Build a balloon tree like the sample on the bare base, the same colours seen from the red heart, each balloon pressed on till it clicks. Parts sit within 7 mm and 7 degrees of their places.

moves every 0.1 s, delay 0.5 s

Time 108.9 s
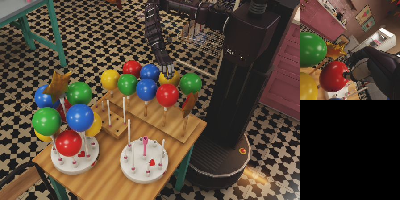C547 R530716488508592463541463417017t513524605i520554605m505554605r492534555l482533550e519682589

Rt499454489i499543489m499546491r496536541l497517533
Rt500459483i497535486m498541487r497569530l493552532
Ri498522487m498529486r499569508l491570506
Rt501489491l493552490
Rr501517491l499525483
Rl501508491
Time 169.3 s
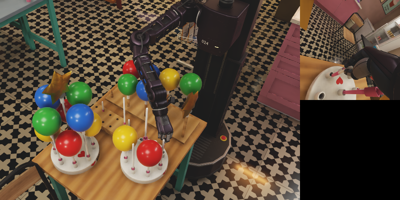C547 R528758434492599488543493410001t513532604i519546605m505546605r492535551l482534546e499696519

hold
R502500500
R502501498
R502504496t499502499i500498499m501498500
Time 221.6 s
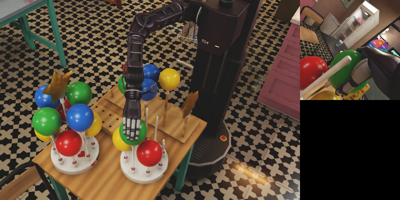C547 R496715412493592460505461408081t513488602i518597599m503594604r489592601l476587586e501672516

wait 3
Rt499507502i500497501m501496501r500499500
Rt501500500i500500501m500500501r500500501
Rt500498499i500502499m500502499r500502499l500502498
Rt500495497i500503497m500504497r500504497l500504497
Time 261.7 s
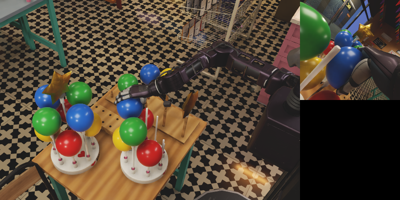C547 R491715443459591499409459495081t511489602i519601598m503594603r490588602l476588586e582684488

Rt500485491i499509492m501511492r500514492l499513488
Rt500489493i499502498r500510493
Rt502493495i499497502r500506495
Rt505494496i499496503
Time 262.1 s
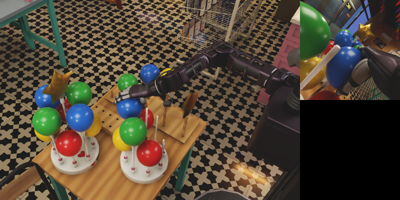C547 R491715443459591499409459495081t511487601i520603596m502595602r489589602l476589585e582684488

Rt502498498
Rt499500498
Rt498500499
hold
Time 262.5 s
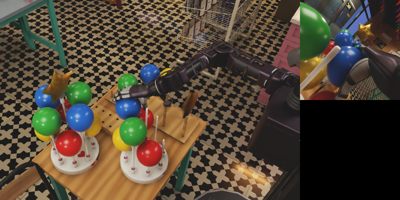C547 R491715442459591499409459495081t511475595i518610591m503606594r489604593l476599576e582684488

hold
hold
hold
hold
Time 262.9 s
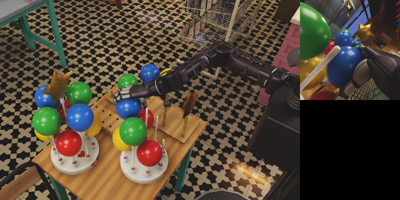C547 R491715442459591499409459495081t514472593i518607593m503607594r489607591l476600576e582684488

hold
hold
hold
hold
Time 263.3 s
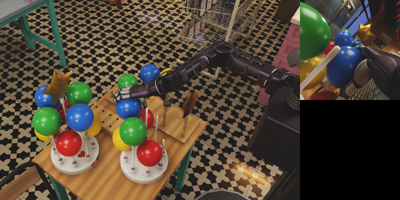C547 R491715442459591499409459495081t513472592i518607593m503607594r489607591l475601575e582684488

R505491499
R509482499
R512474499
R513472500
R512478504501500500500
R512489509
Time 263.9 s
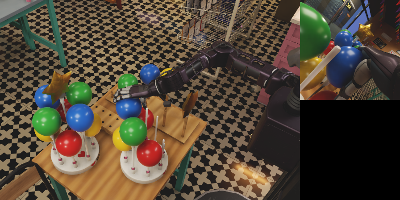C547 R491715442460591499409460495081t513472592i518607593m503607594r489607591l475601575e582684488

R514499519e517496516
R518507528501500499500
R523512537
R526515542502501499500
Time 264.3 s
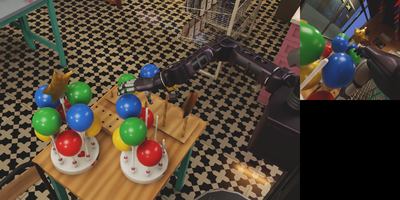C547 R496705443459591499409459495081t513472592i518607593m503607594r489607591l475601575e584678490

R527515544
R527515543502500499500e542504523
R528516543e543501520
R528516542502501499500
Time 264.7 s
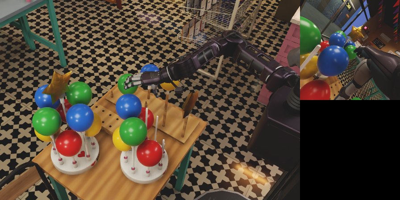C547 R503705452460592500409460494081t513472592i518607593m503607594r489607591l475601575e591676496

R529517543
R529516542502501499500
R529517542
R529517541501500499500
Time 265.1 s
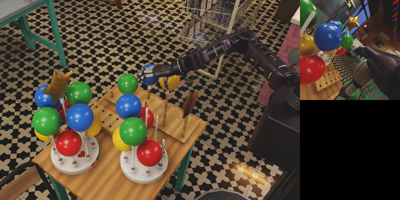C547 R515712471461592503408461494081t513472592i518607593m503607594r489607591l475601575e608680506

R528516539
R525514534
R521513527
R515510520e515496500
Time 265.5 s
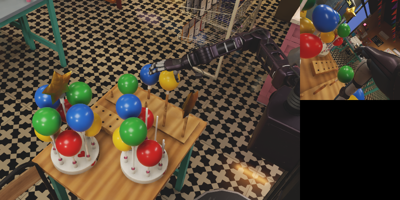C547 R526718486461592505408461494081t513472592i518607593m503607594r489607591l475601575e626682512

R508505510
hold
R500500499
hold
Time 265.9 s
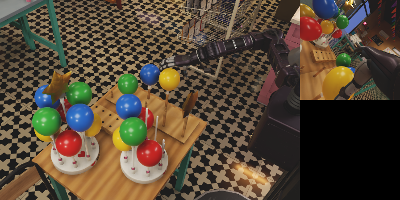C547 R538725502462592506408462494081t513472592i518607593m503607594r489607591l475601575e641683513

R499501499t500503502i500497502m500498502r500497502l501500500
R496509499t500511506i500493504m500497501
R491518499t500502502i500497502m500498502
R489523499t500514507i500492504m500496502
R490523500t500497498i500502499m500500501
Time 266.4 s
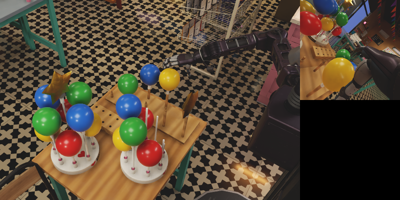C547 R542728508462592506408462494081t513472592i518607593m503607594r489607591l475601575e645682512

R492520500t500510505i500494503m500496501
R494516500501501500500t500493496i500504498m500501500
R496509499
hold
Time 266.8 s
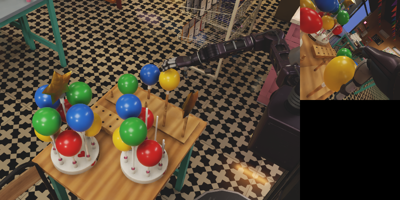C547 R540733508462592506408462494081t513478596i518602596m503604596r489605593l476601575e643684513

Ri500502499
hold
hold
Rl500500499
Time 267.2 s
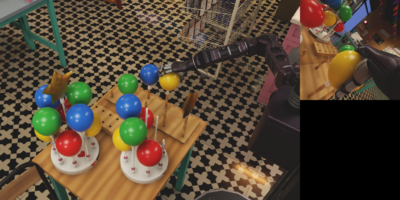C547 R537741509462592506407463494081t512481598i518601597m503602597r489604593l476600575e639689512

hold
hold
Rt500503503i500494504m500495504r500496503l500495504
hold
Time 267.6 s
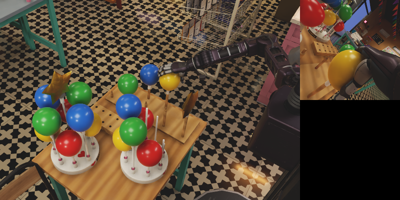C547 R537741509462592507407463495081t512475595i518604595m503604597r489604593l476600576e638689512

Rt500503502i500494504m500495504r500496503l500495504
Rt500503501i500498501m500494503r500496503l500491506
Rt500503501i500500499m500494503r500496503
Rt500503502m500494503r500496503
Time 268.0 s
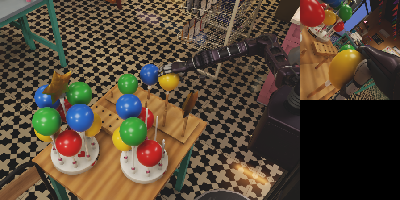C547 R537741509462592507407463495081t512475595i518604595m503603597r489604593l476598577e638689512

Rt500503502i500501500m500495503r500495503l500496502
Rt500504502i500503499m500500499r500495503l500496502
Rm500501499r500495503l500498501
Rt500504501i500498500m500497500r500497501l500507496
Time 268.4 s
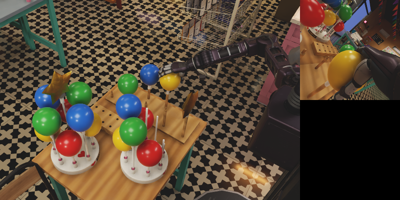C547 R537741509462592507407462495081t512480598i518599599m503596602r490599597l477587586e638689512

Rt500505502i500496502m500496502
Rt500505502r500498500
Rt500506502i500497502m500495502r500499500l499502499
Rt500508502i500496502m500493502l499500500
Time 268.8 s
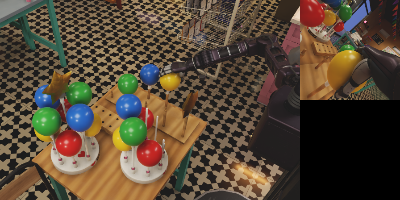C547 R537741509462592507407462495081t512484600i518601597m503594603r490593601l477582589e638689512

Rt500509502i500495502m500492502
Rt500509502i500494502r500498501
Rt499510502i500494502m501491501l500501499
R500495499t499511502i500495502r501497501
R500485499
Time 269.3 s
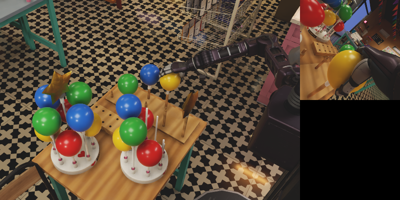C547 R537741509462592507407463495081t513488602i518598599m503593604r489592601l476588586e638689512

R499473497r501497501l500502499
R498465494r500494502l500502499e502477502
R496462486e499480501
R494462474500499499500
R492466463i500498501m500493501r500497501
R491470455
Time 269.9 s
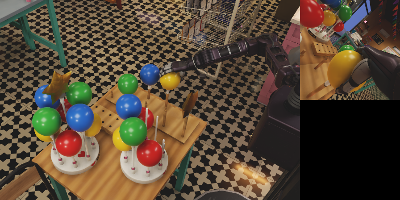C547 R537738509462592507407463495081t513489602i518594600m504592604r490590602l476588585e639688512

R491475450
R493480449499500499500
R495483447e471492494
R496486446e468491492
